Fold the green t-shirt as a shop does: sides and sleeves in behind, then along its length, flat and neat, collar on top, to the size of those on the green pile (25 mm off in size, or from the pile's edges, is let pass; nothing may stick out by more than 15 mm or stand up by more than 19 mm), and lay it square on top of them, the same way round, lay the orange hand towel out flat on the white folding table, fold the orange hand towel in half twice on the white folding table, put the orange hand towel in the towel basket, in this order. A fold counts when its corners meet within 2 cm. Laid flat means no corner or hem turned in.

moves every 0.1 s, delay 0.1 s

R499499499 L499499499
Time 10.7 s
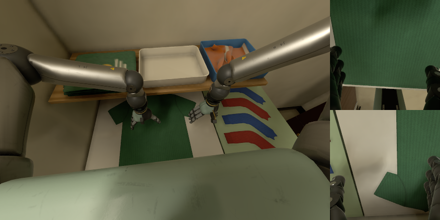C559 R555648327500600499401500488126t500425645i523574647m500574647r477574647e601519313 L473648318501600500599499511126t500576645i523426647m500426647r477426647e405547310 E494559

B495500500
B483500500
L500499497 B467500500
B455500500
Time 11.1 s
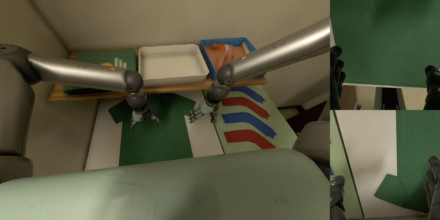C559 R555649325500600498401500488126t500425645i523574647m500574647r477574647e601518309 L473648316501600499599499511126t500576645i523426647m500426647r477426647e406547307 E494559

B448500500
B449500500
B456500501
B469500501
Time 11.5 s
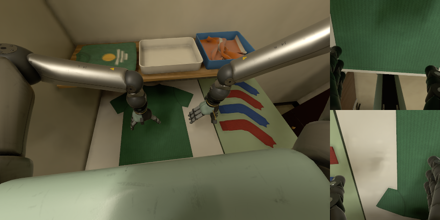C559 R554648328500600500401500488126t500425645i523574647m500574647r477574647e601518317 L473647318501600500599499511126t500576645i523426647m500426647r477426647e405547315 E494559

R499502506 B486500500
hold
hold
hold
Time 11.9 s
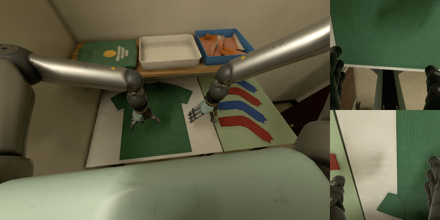C559 R555648328500600499401500488126t500425645i523574647m500574647r477574647e601519312 L473648318501600499599499511126t500576645i523426647m500426647r477426647e406548310 E494559

hold
hold
hold
hold
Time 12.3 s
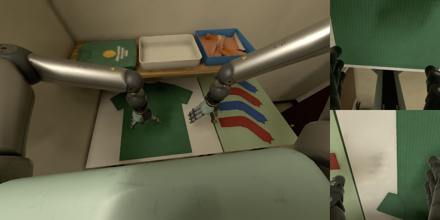C559 R555648327500600499401500488126t500425645i523574647m500574647r477574647e601518313 L473648317501600500599499511126t500576645i523426647m500426647r477426647e405547310 E494559

hold
hold
hold
R500502498e499504501 L500502498e500504500
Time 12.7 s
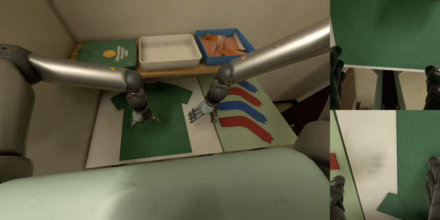C559 R555648327500600499401500488126t500425645i523574647m500574647r477574647e601518312 L473648318501600500599499511126t500576645i523426647m500426647r477426647e405547310 E494559

R500508498e499510501 L500508498e500510500
R500517498e499518501 L499517498e500517500
R499523499e498524502 L499523499e500523500
R499527500e498527503 L499528500e501527500
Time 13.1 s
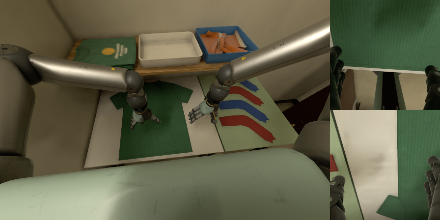C559 R555649327500600499401500488126t500425645i523574647m500574647r477574647e601519313 L473648318501600500599499511126t500576645i523426647m500426647r477426647e405548310 E494559

R499523500e498524502 L500524500e500524500
R500520499e499522501 L500520498e500522500
R500519498e499521501 L500519498e500521500
R499519498e499521501 L499519498e500520500
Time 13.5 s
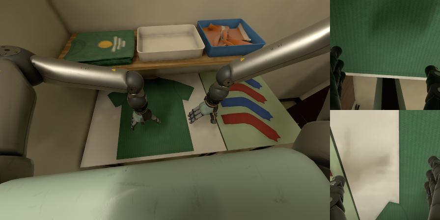C559 R555650327500600499401500488126t500425645i523574647m500574647r477574647e601520313 L473649318501600500599499511126t500576645i523426647m500426647r477426647e406549310 E494559

R499519499e499521501 L499519499e500520500
R500517499e499519500 L499517499e500519500
R500512499e500515498 L500513499e499516500
hold
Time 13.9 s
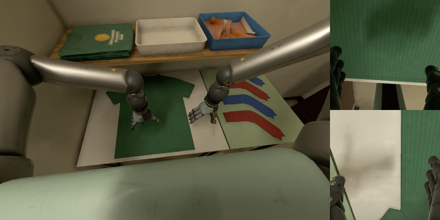C559 R555649327500600499401500488126t500425645i523574647m500574647r477574647e601518313 L473649318501600500599499511126t500576645i523426647m500426647r477426647e406547310 E494559

hold
hold
hold
hold
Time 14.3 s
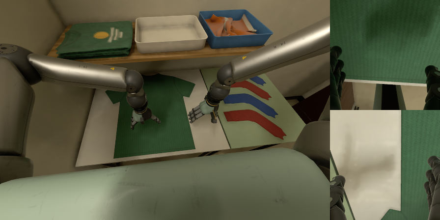C559 R555648327500600499401500488126t500425645i523574647m500574647r477574647e601518313 L473648318501600500599499511126t500576645i523426647m500426647r477426647e405547310 E494559

hold
hold
R501499500501500501500
R502499502502499501500
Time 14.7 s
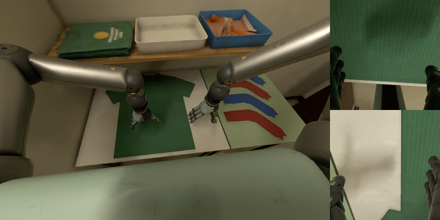C559 R555648327500600499401500488126t500425645i523574647m500574647r477574647e601518313 L473648318501600500599499511126t500576645i523426647m500426647r477426647e405548310 E494559

R503498504503498502500
R505497506504498502500
R506497507505498503500
R507496508506497503500 L499499499
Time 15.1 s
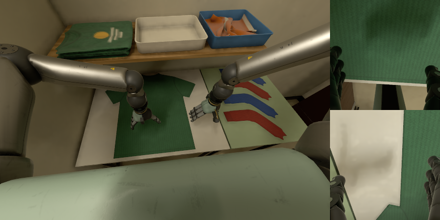C559 R556647330497600504401497486126t500425645i523574647m500574647r477574647e604518310 L473648318501600500599499511126t500576645i523426647m500426647r477426647e406548310 E494559

R508496508507497504500
R510495510508497504500e524507482
R511495511509497504500e525509480
R511495511510496503500e525510479
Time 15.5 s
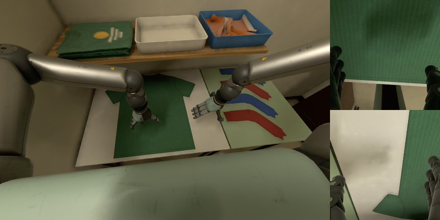C559 R560646335490599514402493481126t500425645i523574647m500574647r477574647e613520304 L473648318501600500599499511126t500576645i523426647m500426647r477426647e405547310 E494559

R511494511511496503500
R512494511512497503500
R512493511513497502500
R512493510514497501500
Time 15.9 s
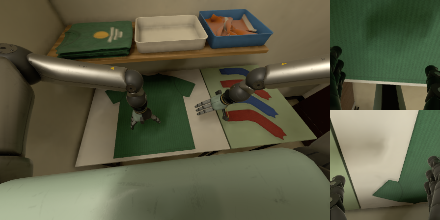C559 R566643341484593532404493473126t500425645i523574647m500574647r477574647e627526290 L473647318501600500599499511126t500576645i523426647m500426647r477426647e405547310 E494559

R512493509514497501500
R512493509514498500500e524527466
R512493508514499499500
R511494506515500498500
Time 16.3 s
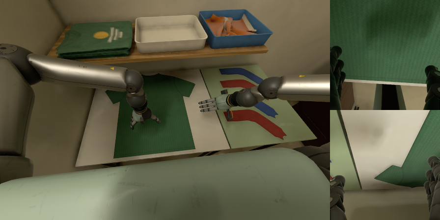C559 R571641346482585550405498469126t500425645i523574647m500574647r477574647e638537275 L472648318501600500599499511126t500576645i523426647m500426647r477426647e405548310 E494559

R509494505514500498500
R508495504513501497500
R506495502512502496500e506539468
R504496500511503495500e504543467
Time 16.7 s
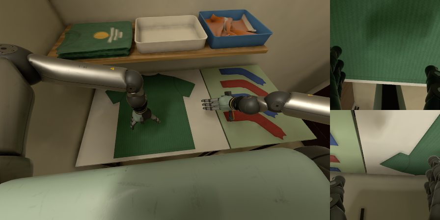C559 R575638349486574566405508471126t500425645i523574647m500574647r477574647e643554259 L472648318501600500599499511126t500576645i523426647m500426647r477426647e405547310 E494559

R502497499510503495500e498545469
R499498498509503495500e494546471
R498499497507505495500e489549473
R497499498505506496500e485551475
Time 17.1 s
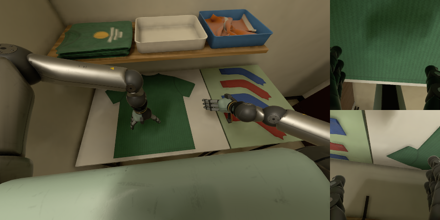C559 R575638349495566575404518478126t500425645i523574647m500574647r477574647e641573246 L472648318501600500599499511126t500576645i523426647m500426647r477426647e405547310 E494559

R496500499503506497500e480551478
R495501499502507497500e476550482
R495503498500507498500e473548484
R494504497499507499500e470545487
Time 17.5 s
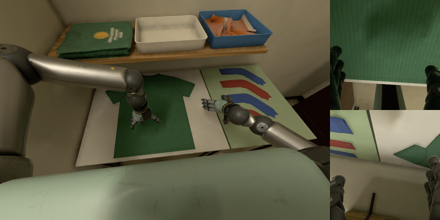C559 R574638349505564577403523488126t500425645i523574647m500574647r477574647e631595238 L472648318501600500599499511126t500576645i523426647m500426647r477426647e405548310 E494559

R493505497497508500500e467543490
R490506496496507501500e465541493
R487507495495506501500e464537495
R485508494494505502500e463534498
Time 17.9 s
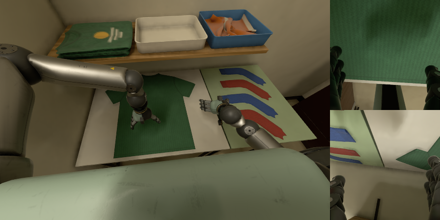C559 R570642348513568572402522497126t500425645i523574647m500574647r477574647e616612234 L472648318501600500599499511126t500576645i523426647m500426647r477426647e405547311 E494559

R482507493493503503500e465528500
R479506493493502504500
R478505494493501504500e464523503
R476505494493500504500e464521504
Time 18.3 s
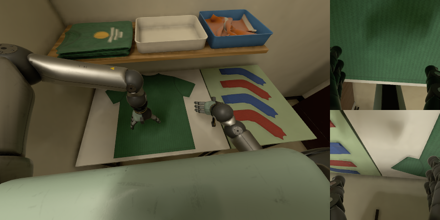C559 R564644346512575565401517498126t500425645i523574647m500574647r477574647e605621233 L473648318501600500599499511126t500576645i523426647m500426647r477426647e405547311 E494559

R475504493493499505500e466518505
R475502493494498505500
R475501494494498505500
R478500495495498504500e473510506
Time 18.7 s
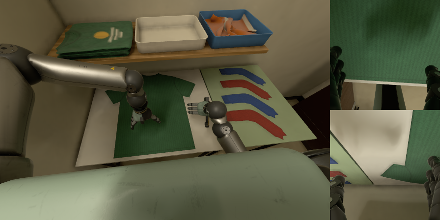C559 R553646343505582557401509495126t500425645i523574647m500574647r477574647e590629234 L473648318501600500599499511126t500576645i523426647m500426647r477426647e406547310 E494559

R480500495495497504500e476508505
R482499495496497504500e479506505
R484498496497498503500e482505504
R487498497498498502500e486504503
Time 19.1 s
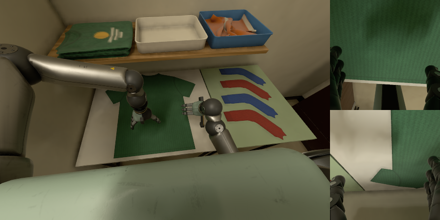C559 R544647341498586551400503491126t500425645i523574647m500574647r477574647e580632236 L473648318501600500599499511126t500576645i523426647m500426647r477426647e406547310 E494559

R491498498499499502500e489503503
R494499498499499502500e492502502
R497499498e495501502
hold
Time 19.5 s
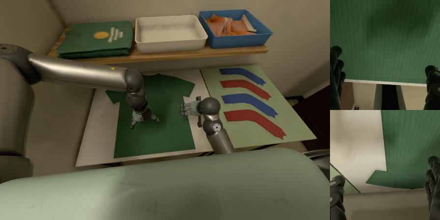C559 R541646341494587550401500489126t500425645i523574647m500574647r477574647e575634237 L473648318501600500599499511126t500576645i523426647m500426647r477426647e406548310 E494559

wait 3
R500499499
R500498498
hold
hold
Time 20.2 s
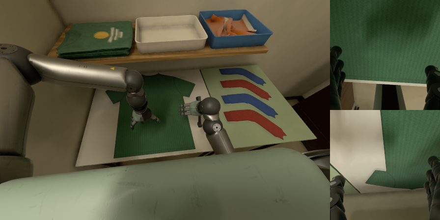C559 R541646340494587550401500489126t500425645i523574647m500574647r477574647e576634237 L473648318501600500599499511126t500576645i523426647m500426647r477426647e406547310 E494559

hold
Ri500502499r500502499
Ri500511495r500511495
Ri500517491r500517491
Ri500522487r500522487
Ri500515491r500515491
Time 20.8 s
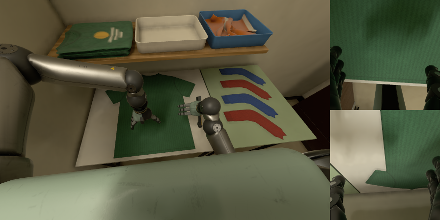C559 R541646340494587550401500489126t500425645i523582643m500574647r477582643e576634237 L473648318501600500599499511126t500576645i523426647m500426647r477426647e406547310 E494559

Ri500512492r500512492
Ri500508494r500508494
hold
hold
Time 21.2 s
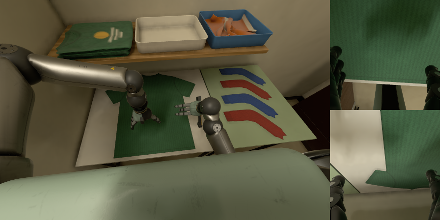C559 R541646340494587550401500489126t500424645i523601631m500574647r477601631e576634237 L473648318501600500599499511126t500576645i523426647m500426647r477426647e406547310 E494559

B504496500
B513488500
B523479500
B529474500
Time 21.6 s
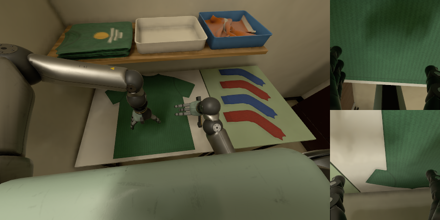C559 R541645341495586550401500489126t500424645i523602629m500574647r477601630e577634239 L473647319501600500599499511126t500576645i523426647m500426647r477426647e407548312 E494559

B527476500
B517485500
hold
hold
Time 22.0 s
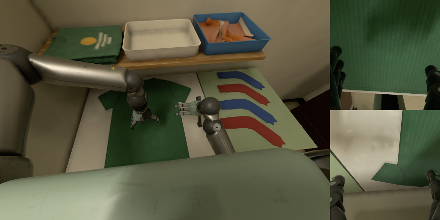C559 R540647339494587549401499489126t500424645i523603629m500574647r477601630e574633234 L472648317500600499599500511126t500576645i523426647m500426647r477426647e403547307 E494559

hold
hold
hold
hold
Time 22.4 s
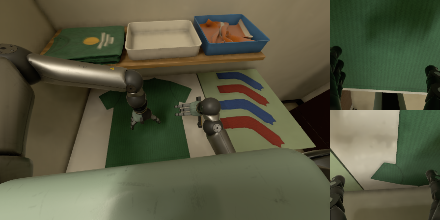C559 R541646341495587550401500489126t500424645i523603629m500574647r477601630e576634238 L473648318501600500599499511126t500576645i523426647m500426647r477426647e406548311 E494559

hold
hold
hold
hold
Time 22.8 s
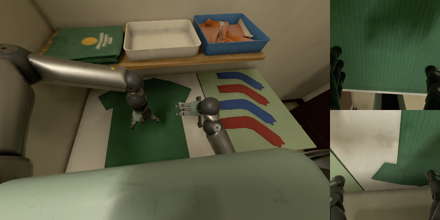C559 R541646340494587550401500489126t500424645i523603629m500574647r477601630e576634236 L473648318501600500599499511126t500576645i523426647m500426647r477426647e405547310 E494559

R500502500 L500502500
R500508500e498509501 L500508500e500509500
R500516499e499518501 L500516499e500517500
R500522499e499522500 L500523498e500523500
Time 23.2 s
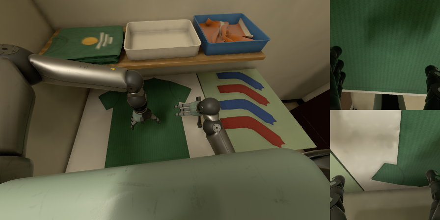C559 R541646340494587550401500489126t500424645i523603629m500574647r477601630e575635236 L473648318501600500599499511126t500576645i523426647m500426647r477426647e406549311 E494559

R500524499e498521499 L500525499e501524500
R500523499e498521499 L500523499e501523500
R500520499e499521501 L500520499e500521500
R500518499e500521502 L500517499e500520500
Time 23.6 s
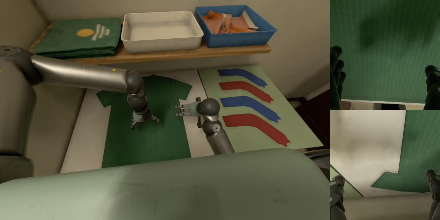C559 R541648340494587550401500489126t500424645i523603629m500574647r477601630e575635236 L473649318501600500599499511126t500576645i523426647m500426647r477426647e406550311 E494559

R500512499e501520505 L500512499e499515500
Re500511505 L500504499
hold
hold
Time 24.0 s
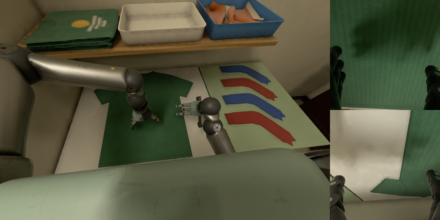C559 R541646340494587550401500489126t500424645i523603629m500574647r477601630e576634237 L473647318501600500599499511126t500576645i523426647m500426647r477426647e406547310 E494559

hold
hold
hold
R500500503
R500501510501500498500e499501509
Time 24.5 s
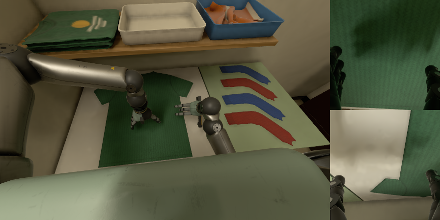C559 R541646340494587550401500489126t500424645i523603629m500574647r477601630e576634237 L473648318501600500599499511126t500576645i523426647m500426647r477426647e406547311 E494559

R500503519502500497500e500500516
R501505527502500496500e499501523
R501506534503501495500e498501529
R502506541503501495500e498499534
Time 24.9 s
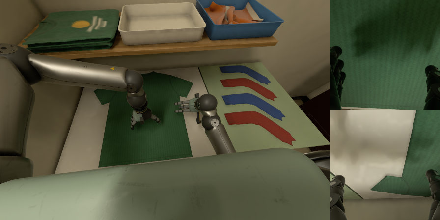C559 R541648348498586551401504489126t500424645i523603629m500574647r477601630e575634243 L473648318501600500599499511126t500576645i523426647m500426647r477426647e406547311 E494559

R502506546503500496500e496497538
R502505550503499497500
R503505550502499497500
R504504549e499488548
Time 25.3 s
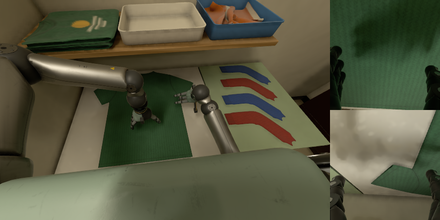C559 R542651371504583555401512490126t500424645i523603629m500574647r477601630e574632264 L473648318501600500599499511126t500576645i523426647m500426647r477426647e406547310 E494559

R505502547e500484549
R506501544499500501500e499481549
R505499538497500503500e497479545
R505497531496499504500e497478541
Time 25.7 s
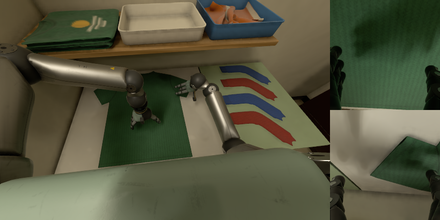C559 R544652389505584555401513490126t500424645i523603629m500574647r477601630e575626279 L473648318501600500599499511126t500576645i523426647m500426647r477426647e406547310 E494559

R504495523496499505500e498478536
R505494518495500505500e499478533
R504493513495500504500e499478529
R503493509495500504500e500480524
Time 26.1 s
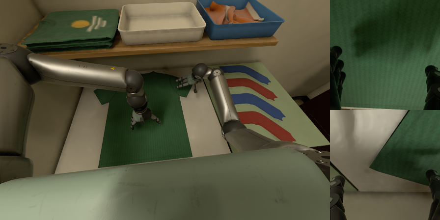C559 R546651400500587549401506489126t500424645i523603629m500574647r477601630e574617295 L473648318501600500599499511126t500576645i523426647m500426647r477426647e406547310 E494559

R502494505496500504500e500484518
R501495502497500502500e500489512
Re500493507
R500498499
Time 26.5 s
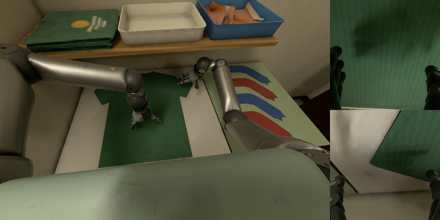C559 R547649403496590544401501489126t500424645i523603629m500574647r477601630e574611302 L473648318501600500599499511126t500576645i523426647m500426647r477426647e406547310 E494559

R500499499500500501500
hold
hold
Rt500502500m500498500 L505499496t500497500i500503500m500503500r500503500e507494503
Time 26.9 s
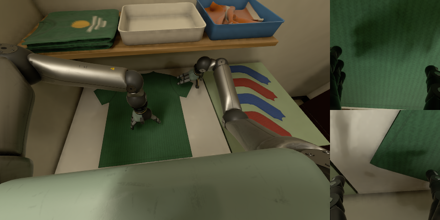C559 R547649403495590544401500489126t500424645i523603629m500574647r477601630e574610302 L473648318501600500599499511126t500576645i523426647m500426647r477426647e406547310 E494559

R500499500t500506500m500494500 L510499492t500494500i500506500m500506500r500506500e514490505
R500500500t500509500m500491500 L513499491t500491500i500509500m500509500r500509500e515494505
Rt500511500m500490500e499500503 L513500490t500490500i500510500m500510500r500510500e513499505
R499499500t500510500m500490500 L513499491t500490500i500510500m500510500r500510500
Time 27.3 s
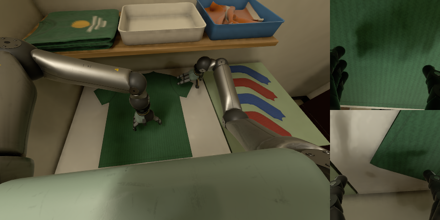C559 R547649404495590543401500489117t500431645i523603629m500566647r477601630e573610303 L477647315501600500599499511117t500569645i523434647m500434647r477434647e411543312 E494559

Rt500508500m500489500 L513499490t500492500i500511500m500511500r500511500
R500501499t500506499m500489499 L514500489t500493500i500511500m500511500r500511500
R499500500t500506499m500489499 L515499490t500494500i500511500m500511500r500511500
R499500500t500506500m500489500 L515500490t500494500i500511500m500511500r500511500
